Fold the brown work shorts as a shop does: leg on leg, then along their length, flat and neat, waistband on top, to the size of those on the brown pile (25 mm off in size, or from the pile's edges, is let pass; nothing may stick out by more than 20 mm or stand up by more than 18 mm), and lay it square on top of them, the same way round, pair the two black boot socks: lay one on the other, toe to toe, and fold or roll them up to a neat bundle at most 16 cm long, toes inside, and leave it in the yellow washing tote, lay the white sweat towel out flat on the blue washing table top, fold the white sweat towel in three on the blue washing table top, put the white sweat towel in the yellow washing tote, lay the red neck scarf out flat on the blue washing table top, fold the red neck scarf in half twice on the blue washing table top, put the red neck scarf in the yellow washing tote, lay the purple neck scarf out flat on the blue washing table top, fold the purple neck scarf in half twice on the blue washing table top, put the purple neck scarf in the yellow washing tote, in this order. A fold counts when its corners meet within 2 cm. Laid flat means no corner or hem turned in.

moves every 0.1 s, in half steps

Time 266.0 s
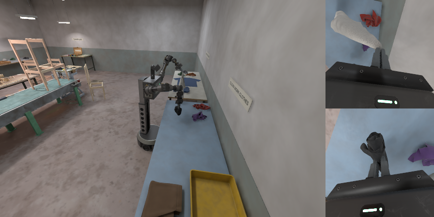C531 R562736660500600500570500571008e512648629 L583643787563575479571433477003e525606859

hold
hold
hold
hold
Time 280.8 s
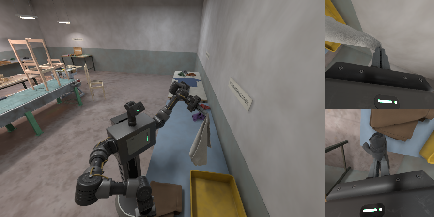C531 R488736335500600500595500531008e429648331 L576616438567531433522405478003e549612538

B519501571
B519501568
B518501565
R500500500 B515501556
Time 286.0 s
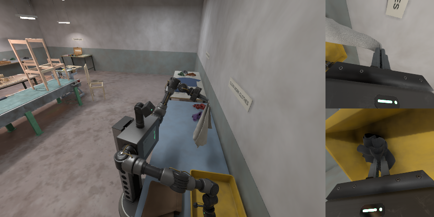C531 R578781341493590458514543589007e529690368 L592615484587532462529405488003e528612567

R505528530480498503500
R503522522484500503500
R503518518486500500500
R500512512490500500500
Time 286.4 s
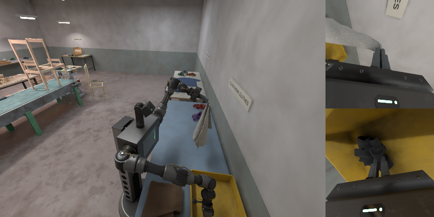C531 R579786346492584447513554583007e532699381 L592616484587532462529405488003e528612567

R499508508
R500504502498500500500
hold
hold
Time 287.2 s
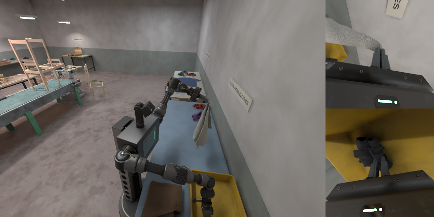C531 R579786347492583444513556582012e532700384 L592615484587531462529405488003e528612567

R501494506502500502500
R501488508502500500509
R502482512504500499500
R501480516506500499500
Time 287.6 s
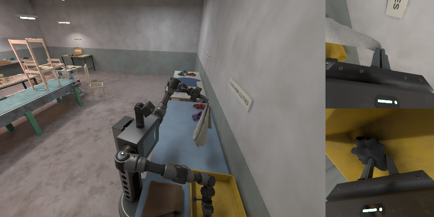C531 R579784349491583446513555582035e532698384 L592616484587531462529405488003e528612567

R503474520510500498500
R503472522512500498503
R503466518514500498500
R500466514516500497500
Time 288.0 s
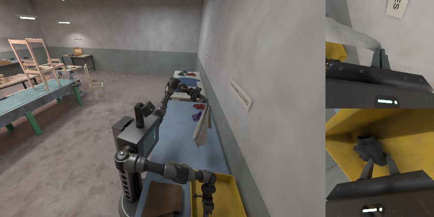C531 R580779353493587452514548586038e532690379 L592616484587531462529405488003e528612567

R498464511516500497500
R497464509518500497504
R497464507518500497500
R497466507518500497500
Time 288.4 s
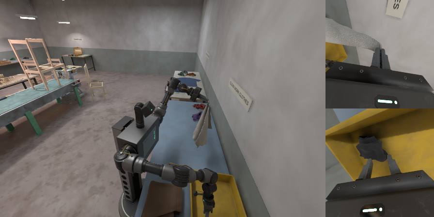C531 R580771355495593463514538592042e530681370 L592615484587531462529405488003e528612567

R495470507516500499500
R495472505512500500500
R494476503510500498500e491472479
R496480503508500499503
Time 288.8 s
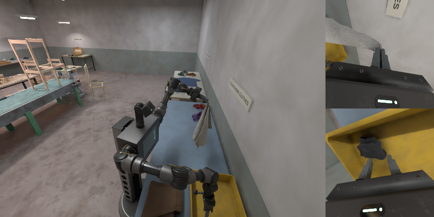C531 R579765356496596472515529595042e528675364 L592615484587531462529405488003e528612567

R496488503506500499500
R498494502
hold
hold
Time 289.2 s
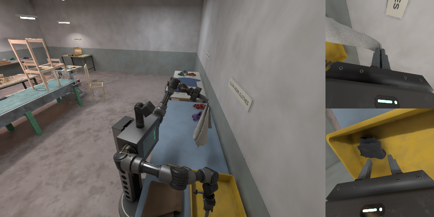C531 R579764357496596474515526595045e527673362 L592615484587531462529405488003e528612567

hold
hold
hold
hold
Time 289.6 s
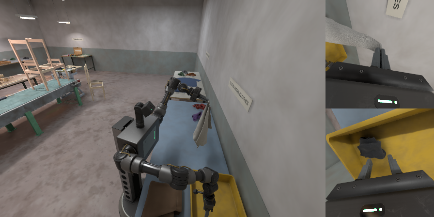C531 R579764357496596474515526595045e527673362 L592615484587531462529405488003e528612567

hold
hold
hold
hold
hold
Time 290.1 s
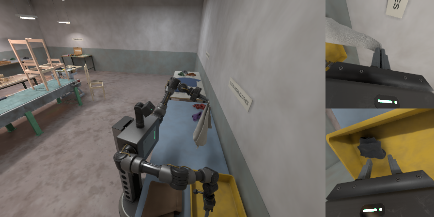C531 R579764357496596474515526595045e527673362 L592615484587531462529405488003e528612567

R500496500502502500500 L500500498502500500500
R500492502 L497500496504502497500
R499486504502504500500 L497498494510504496500
R499480508500506500500 L497498492514506496500
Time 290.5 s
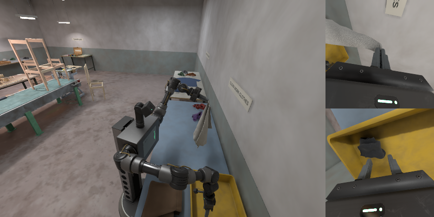C531 R579762357496597475517525595045e527672362 L592615483587532462527405483003e528611567

R497474509502508498500e498476502 L496498488517506493500
R498468511502508498500e494464501 L496498486523508490500
R495460509504510497500e492458499 L493498483529510489500
R496458511504512497500e492464499 L493498481531510489500
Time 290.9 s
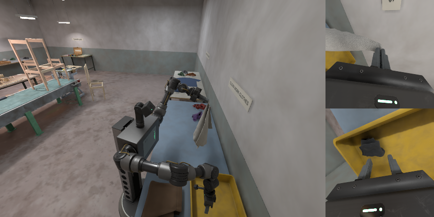C531 R578754360496597477524523594045e526666362 L591615480587533462519408465003e528609564

R493456509504514497500e489464496 L493498481532512487500
R491456509503514495500e489458496 L495498479534512486500
R491460507503514495500e487462492 L495498481534512486500
R489462506504514497500e486470490 L493498481534512486500
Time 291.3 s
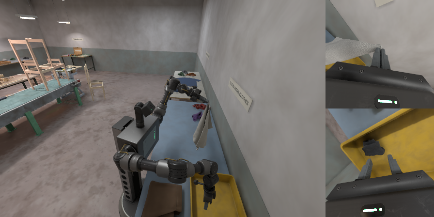C531 R577746361497598480534520592045e523658361 L590615476587533463507418443003e527606560

R488466504506514497500e486470490 L493498481534514486500
R488468504506514497500e485466492 L493498481534514486500
R486472504508516497500e484472486 L495500481534512486500
R486472502510518496503 L495500481534512486500
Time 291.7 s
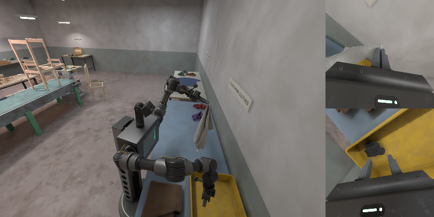C531 R574739363497599485544515588045e520652359 L589615472587534463493435424003e526604557

R483476497514522498500 L495500481535514488500
R480478489516524497500 L495500481533516489500
R475478484516526497500e466486453 L495500483533514489500
R472478478516526497500e460480452 L495500483533514489500
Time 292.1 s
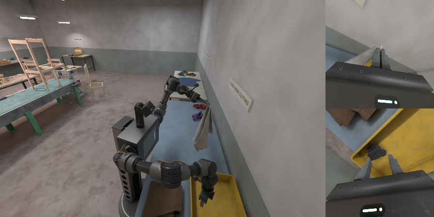C531 R570735360498600495559505580048e514649350 L588615468586536463481456412003e525603554

R470480474518526497500e455486446 L493500483534514486500
R469482471518526497500 L493500483534514486500
R469482469516524497500 L495500483535514488500
R469482469516524497500 L497502482533516489500
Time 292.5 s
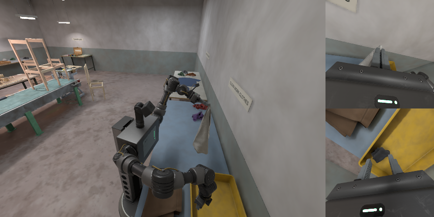C531 R563731354500600508573495568048e505647339 L587615465585538463468481407003e524601550

R469484471516526497500 L497502484533516489500e490490485
R469484472516526497500 L496500485535514488500
R470484474517526495500 L493500483534514486500
R470484476517526495503 L493502483532514487500
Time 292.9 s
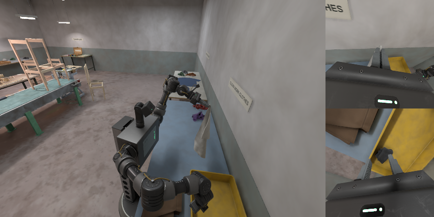C531 R557728348506598519584485552048e494649328 L586616461584539463458506410003e523599547

R475486482516526497500 L495502481533514489500
R478486489516524497500 L497502482535514488500
R481486497518524499500 L497502484535516488500
R482486503520522501500 L495500483533516489500
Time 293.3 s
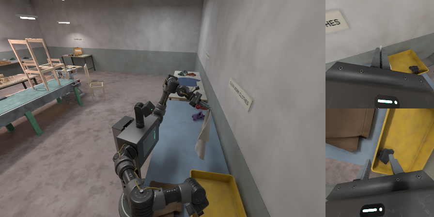C531 R553725346511595529592478534051e483652320 L585616458584541464450532419003e522597543

R483488507521522505500 L493500481533516489500
R483488509523520506500 L493502481533518489500
R485488510523520506500 L493504481533518489500
R485488510523520506500 L495504481531518489500e489492483
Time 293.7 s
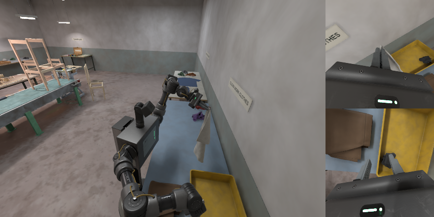C531 R549722348513590542596478516051e478656316 L584617453583543464444553436003e521596539

R485488510523520506500 L495502481533518489500
R485488510525520506503 L493500479533518489500
R488488512525520506500 L493504479533518491500
R488488512523520506500 L495504479533518491500
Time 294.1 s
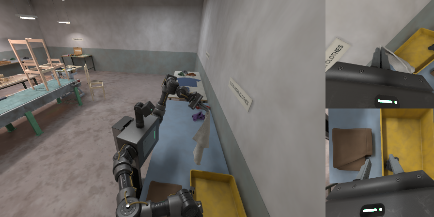C531 R547720351517582555598481499054e472660312 L583617449581545463442570458003e519594535

R490488512523520506500 L495504479533518489500e502498477
R490488514525520506500 L493504479533518489500
R490490514525520506500 L493504479533516489500
R490488514523520506500 L493504479533516489500
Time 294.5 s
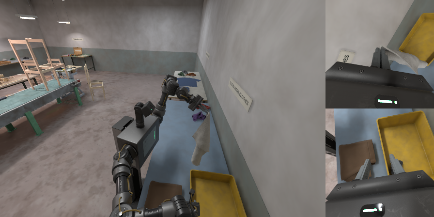C531 R545717353522572565597487481054e465667308 L581618445581547464445581483003e519593530

R490488516523518506500 L493504479531518489500
R493490517523518506500 L495504481531518489500e502498477
R495492517521518505500 L495504483529516491500e510500476
R496494515519516503503 L496504485525512492500e508500476
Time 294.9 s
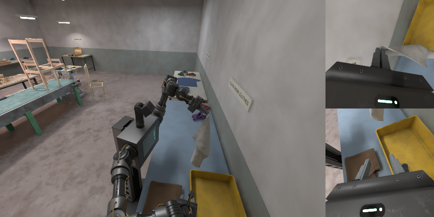C531 R543715357528563572594495467054e459673306 L580619440580549465450586507003e519593525

R496496513515512504500 L496504486519510493500e499498482
R497496509513510504500 L496502488515508496500
R499496508 L497500494512506496500
R499498504504504501500 L498500498506504497500
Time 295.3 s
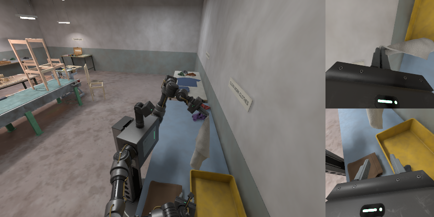C531 R543715358531558575592500462057e455676305 L579620438580550466454587519003e519593522

L500500500
R500500502
hold
hold
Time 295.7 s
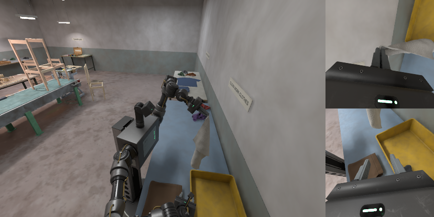C531 R543715359532558575592500461057e455676305 L580620438580550466454587519003e519593522

hold
L500500502502500500500
B499500496
B498500490
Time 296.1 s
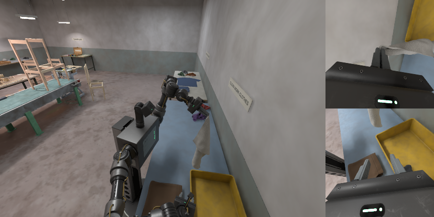C531 R542715358532558575592500460057e454676305 L579620438579550466454587520003e518593522

L498498498 B496500481
B494500472
R495498497 B493500464
B492500457
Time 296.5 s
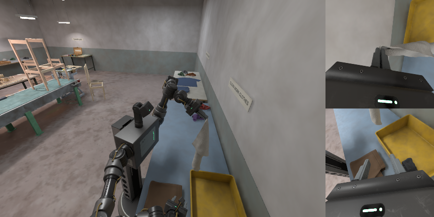C531 R530715351539558572588500452057e440676306 L574620427576550459456587524003e521593517

L498498498 B490500450
R498500500 B488501444
B487501437
B486501433
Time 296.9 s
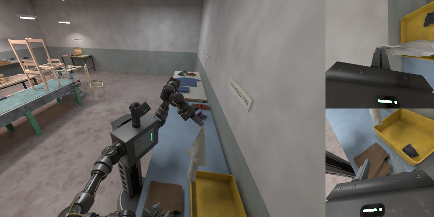C531 R504715341551558564578500438057e409676312 L561620408568550446461587531003e524592507

B485501429
L498500500 B484501425
R500500502 B483501419
L498498502500502500500 B483501419
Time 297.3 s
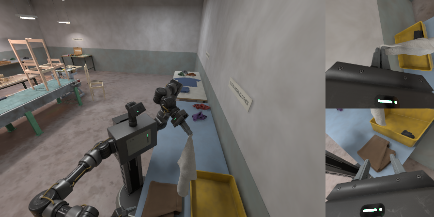C531 R468715335564558551562500421057e369676328 L539620387554550432469587539003e525592492

L496498503 B483501417
L500500502 B483502415
B483502417
B483502417
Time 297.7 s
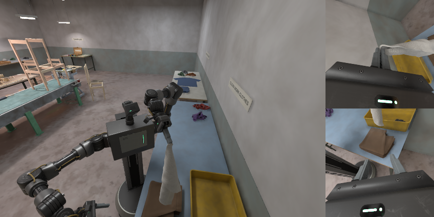C531 R428715338575558533540500408057e331676356 L510620371534550421480586546003e524593476

B483501421
B484501422
R500498502 B485501426
B485501430
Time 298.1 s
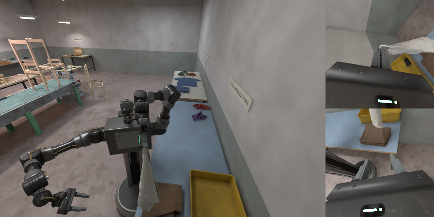C531 R394715350580558515518500402057e303676389 L481620363515550415491587549003e518593461

B486501436
B488501441
B489501447
R504500499 L504500499 B490501454
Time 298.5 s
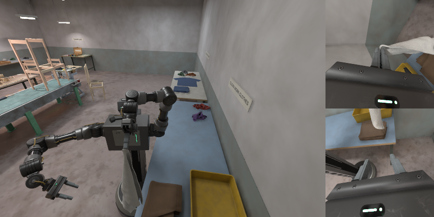C531 R371715363582558501501500400057e287676419 L458620361501550413500587550003e512593452

B492501462
R504500499 L504500501 B494501470
B495501477
B497501485
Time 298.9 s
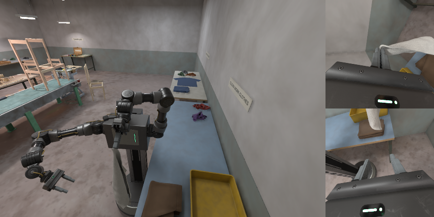C531 R360715371582558494493500400057e281676437 L447620362493550414504587550003e508593447

R504500497 L504500499500498500500
B495501499
R502500498 L504500497500500500500 B486501500
B476501501
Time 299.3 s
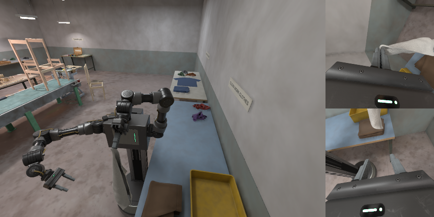C531 R359716375581558494492501400057e281676441 L446621364493551414504586551003e507593449

B466500503
B456500504
B448500503
B441500502
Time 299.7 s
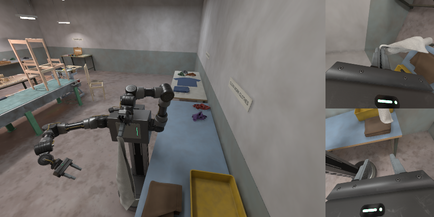C531 R361715395581558493492500400057e282676460 L448620386493550414504586550003e509593467

B437500502
B434500501
B432500501
B432500501
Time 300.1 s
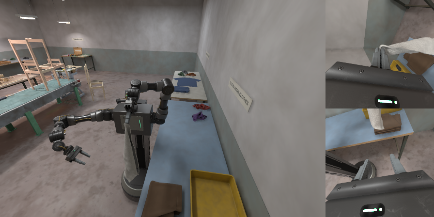C531 R363715424581558493492500400057e284676488 L451620414493550414504587550003e511593495

B434500501
B438500501
B444499501
B452499501
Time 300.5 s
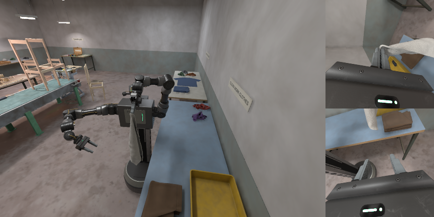C531 R366714450581558493492500400057e287676514 L453619441493550414504587550003e513593522

B460500499
B469500498
B480500500
hold
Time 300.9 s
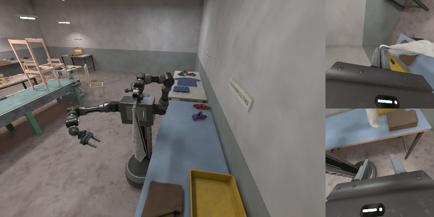C531 R367714462581558493492500400057e288676528 L454619453493550414504587550003e514593536

B498500502
B501500507
B501500514
B502500522
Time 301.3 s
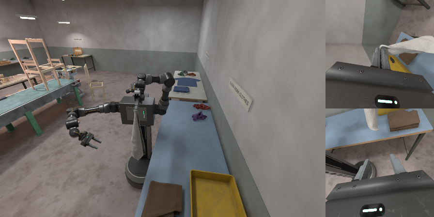C531 R371715459582558496495500400057e289676524 L458620451496550414503586550003e516593538

R503498504 B502500530
B502500538
R504500497 B502500545
R504500497 L504500497 B502500551
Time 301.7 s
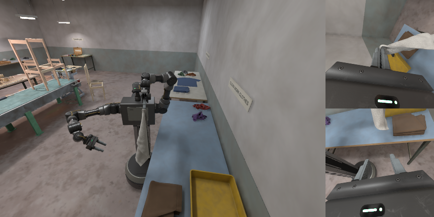C531 R387715451582558506507500400057e297676508 L474620454506550414497587550003e520593546

L504500501 B502500557
B503500561
B503500566
B503500571
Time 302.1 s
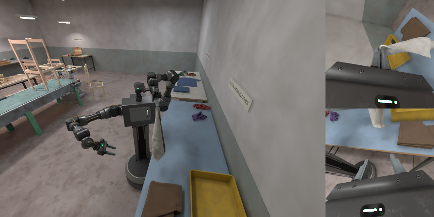C531 R413715442579558521526500403057e313676482 L498620463522550416487587548003e526593560

R502500500 B504500576
B504500579
B504500581
B504500582
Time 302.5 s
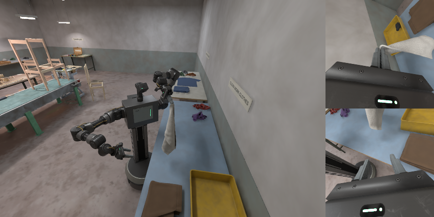C531 R448715438572558539548500412057e340676454 L525620478541550424476586544003e529593580

B504500584
L500498502500498500500 B504500585
B504500584
B504500584
